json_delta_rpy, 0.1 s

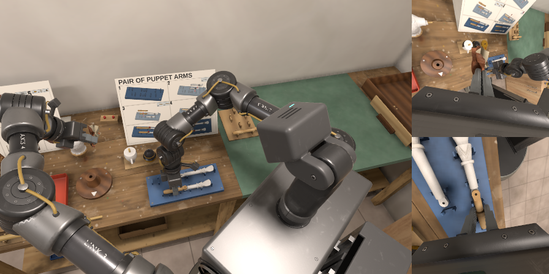R 442 -26 38, -17 11 -98, -82 53 21, 19. L 650 123 311, -12 -57 -81, -75 -48 45, 2. Base. Camera 49 292 1047, 38 -47 -80, -73 -68 5

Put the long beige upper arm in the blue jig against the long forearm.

{"right": {"grip": 0.31}, "left": {"grip": 0.00}}
